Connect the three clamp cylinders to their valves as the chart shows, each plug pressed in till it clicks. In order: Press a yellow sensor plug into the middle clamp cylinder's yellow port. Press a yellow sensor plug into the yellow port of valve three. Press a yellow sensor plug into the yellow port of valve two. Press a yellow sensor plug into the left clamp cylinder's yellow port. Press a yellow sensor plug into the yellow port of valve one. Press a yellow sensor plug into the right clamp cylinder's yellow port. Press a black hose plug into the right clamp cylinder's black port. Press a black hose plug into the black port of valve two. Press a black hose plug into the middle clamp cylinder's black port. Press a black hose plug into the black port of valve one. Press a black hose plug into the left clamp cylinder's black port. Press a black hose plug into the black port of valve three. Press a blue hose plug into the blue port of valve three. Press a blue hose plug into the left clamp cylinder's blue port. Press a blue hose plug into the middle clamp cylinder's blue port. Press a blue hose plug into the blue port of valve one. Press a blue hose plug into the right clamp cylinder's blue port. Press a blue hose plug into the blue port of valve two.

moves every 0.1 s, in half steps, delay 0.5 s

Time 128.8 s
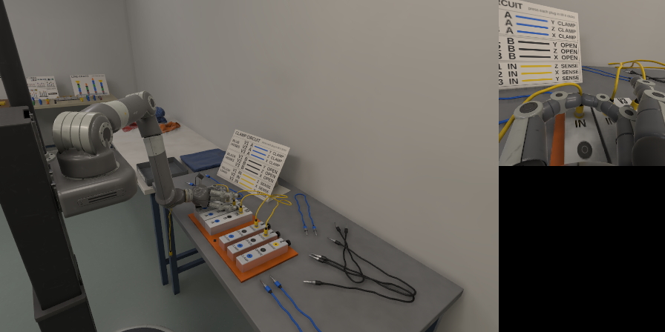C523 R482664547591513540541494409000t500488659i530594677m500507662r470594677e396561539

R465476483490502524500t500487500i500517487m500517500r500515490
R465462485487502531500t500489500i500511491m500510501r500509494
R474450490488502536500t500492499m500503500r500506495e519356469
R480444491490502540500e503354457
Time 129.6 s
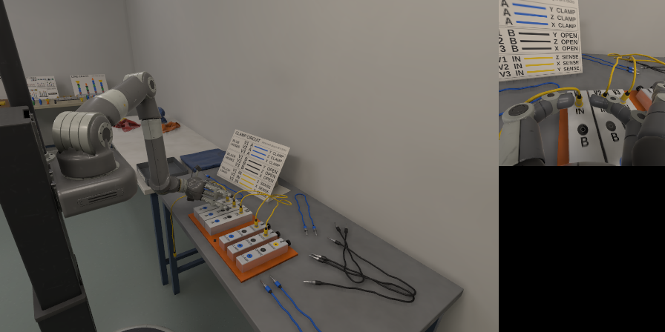C523 R475658544586535536541494409026t500474658i530623658m500523660r470623659e399542537

R468456515495496547500e549390401
R454460516496494549500t500502500
R439464512494492550500
R424468506490492550500
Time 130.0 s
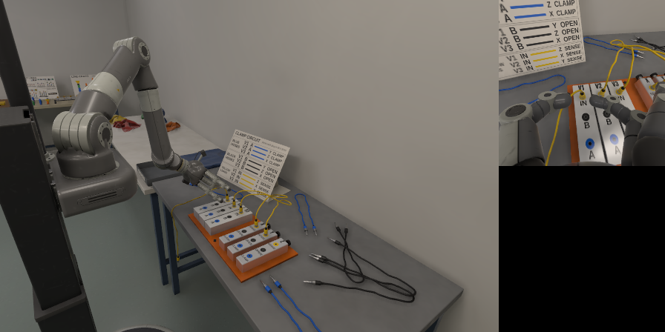C523 R471647543572560534540503409028t500472657i530625657m500523660r470625657e400512526

R409474501488494551500
R392482493488498551500
R379492489486500549500
R375506490485504543500
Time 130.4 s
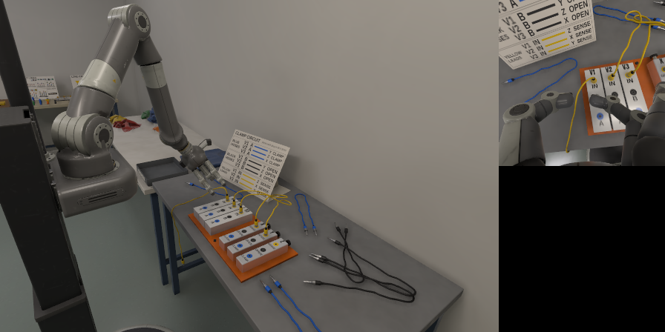C523 R462638546546582534540515409024t500475658i530625657m500523660r470625657e409489506

R382530495481506533500
R404566495477508522500
R435594496478508512500
R467604499480506501500
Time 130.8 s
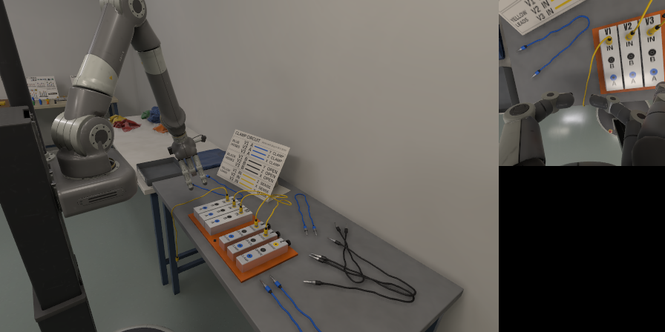C523 R439634545513595527535521409024t500475658i530625657m500523660r470625657e412478491

R490596500485504494500
R498582500491502493500
R500566500493502493500
R500548500495502495500
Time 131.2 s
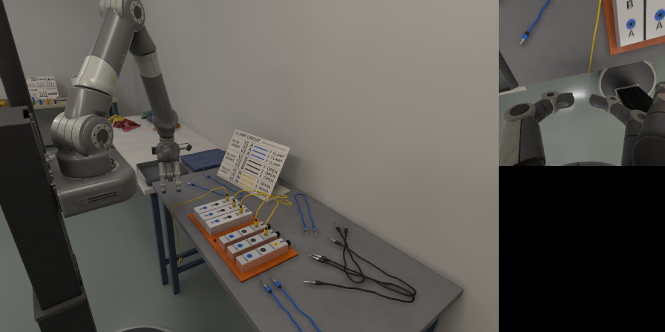C523 R416644543494599512526514404024t500475658i530625657m500523660r470625657e409482497

R498530500497500496500
R500512500
hold
hold
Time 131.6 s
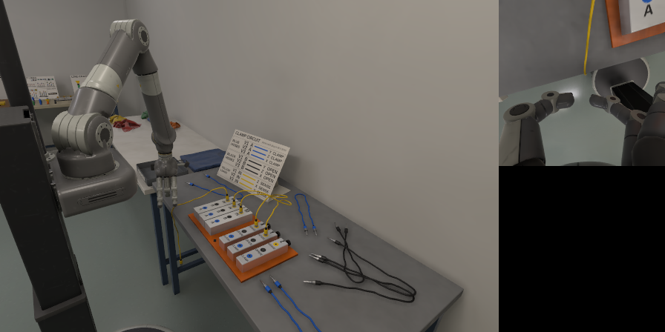C523 R413664543497600502524502403024t500475658i530625657m500523660r470625657e404498516

hold
hold
hold
hold
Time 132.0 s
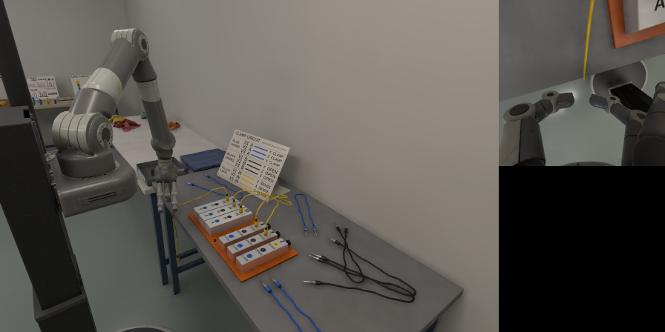C523 R413670543499600500523500403024t500475658i530625657m500523660r470625657e401505521

hold
hold
hold
hold
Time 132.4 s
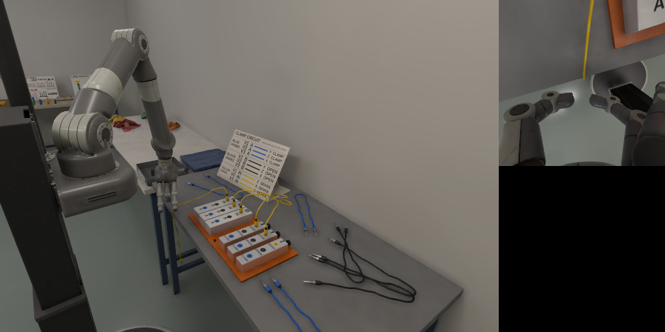C523 R413670543499600500523500403024t500475658i530625657m500523660r470625657e401505521

hold
hold
hold
hold
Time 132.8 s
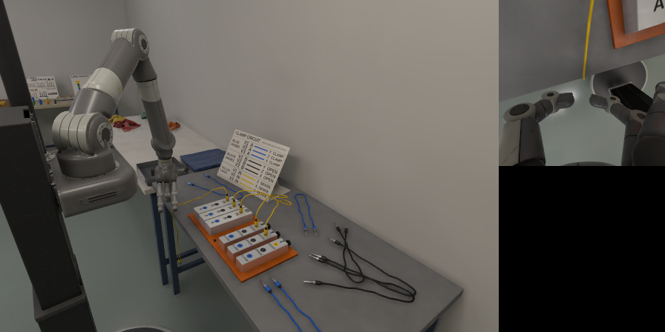C523 R413670543499600500523500403024t500475658i530625657m500523660r470625657e401505521

hold
hold
hold
hold
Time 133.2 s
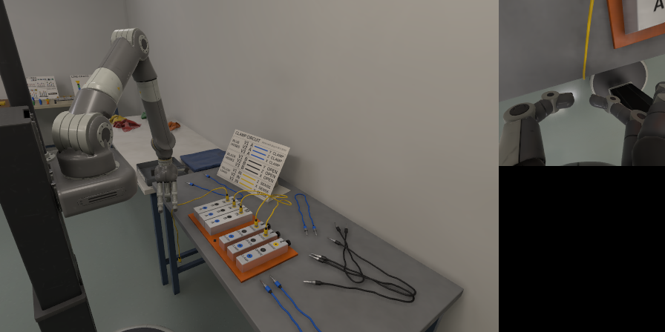C523 R413670543499600500523500403024t500475658i530625657m500523660r470625657e401505521

hold
R517504503498506498500
R535508506494512499500
R548510508492516499500e504522514
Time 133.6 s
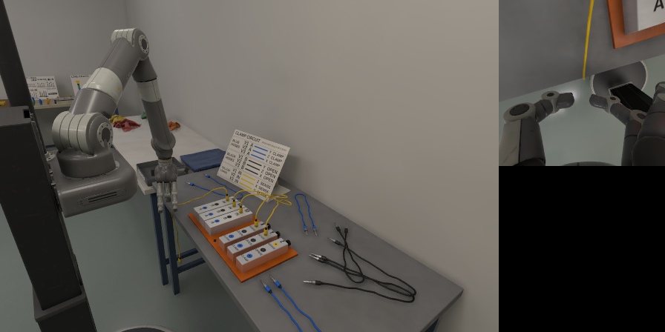C523 R413670543499600500523500403024t500475658i530625657m500523660r470625657e401505521

R552510508491518497500e504522514
R552510506491518497500e501526516
R548510508491516497500e501528516
R540522508494514499500e505536519
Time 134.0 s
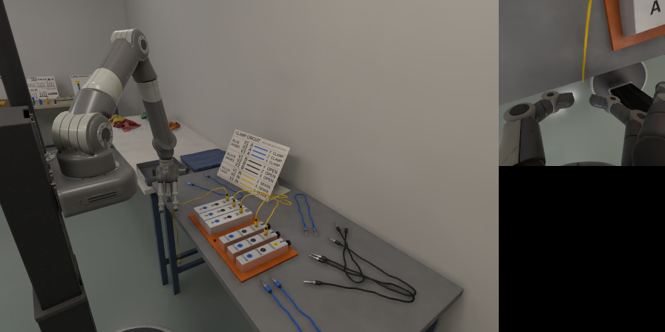C523 R416670543500600498520498402024t500475658i530625657m500523660r470625657e401505522

R531534505494510499500e509542521
R516544501e513542520
R506546501e513538516
R500538500502500500500e510532513
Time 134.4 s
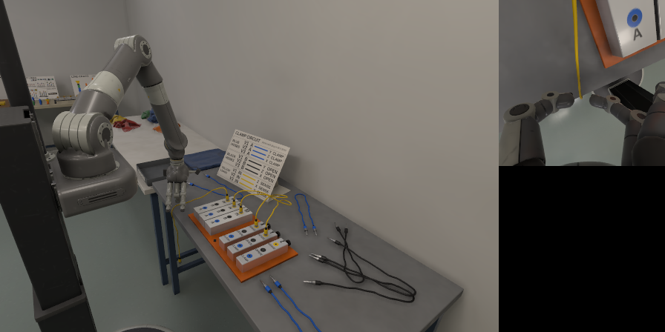C523 R428673545501600491506491401024t500475658i530625657m500523660r470625657e401512526

R500526500
R500512500
hold
R500500500
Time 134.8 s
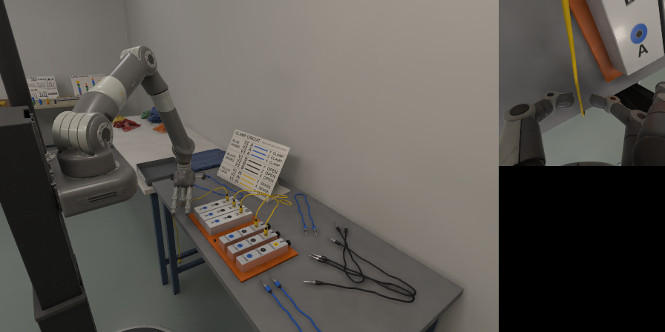C523 R432680545500599488501488401024t500475658i530625657m500523660r470625657e403519529

hold
Rt500504500m500496500
Rm500495500
Rt500504500
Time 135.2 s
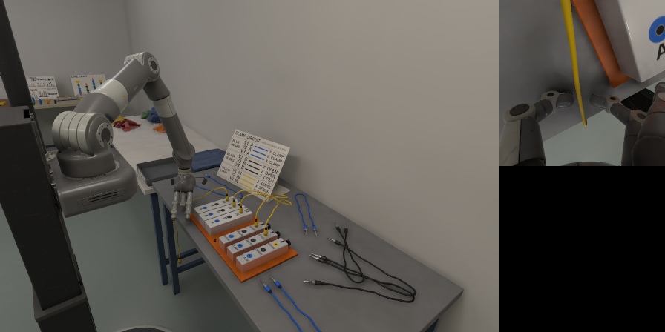C523 R432685546500599488501488401024t500475658i530625657m500523660r470625657e405524531

Rt500504500m500495500
Rm500495500
Rt500503500m500495500
Rt500504500m500495500
Rt500504499m500495500
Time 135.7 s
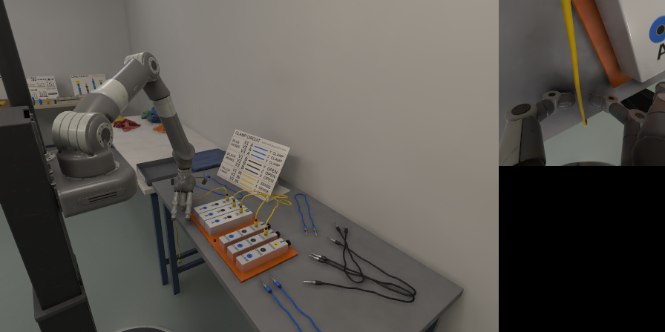C523 R432685546500599488501488401018t500478658i530625657m500519660r470625657e405524531

Rt500504499m500495500
Rt500504499m500495500
Rt500504500
Rt500504500
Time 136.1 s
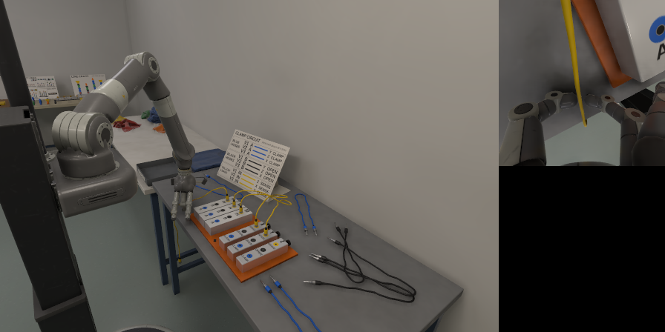C523 R432685546500599488501488401008t500481658i530625657m500513660r470625657e405524531

Rt500504500
Rt500505500
Rt500501499i500498501m500496498r500498502
Rt500502498i500493506m500494497r500493506
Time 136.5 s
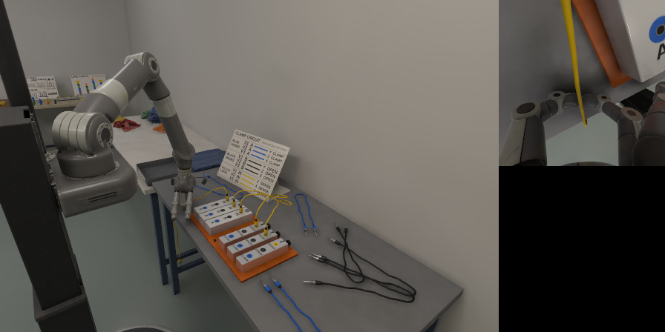C523 R432685546500599488501488401000t500485658i530625657m500508660r470625657e405524531

Rt500502498i500493506
Ri500492506m500494497r500492506
Ri500492506r500492506
Ri500492506r500492506
Ri500492505r500492505
Ri500492505r500492505
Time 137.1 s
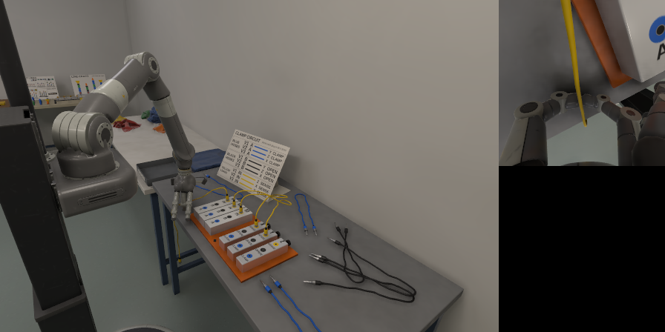C523 R432685546500599488501488401000t500488658i530622659m500508660r470623658e405524531

Ri500493504r500492505
Ri500493504r500492504
R500498500i500494503r500494503
R500488500
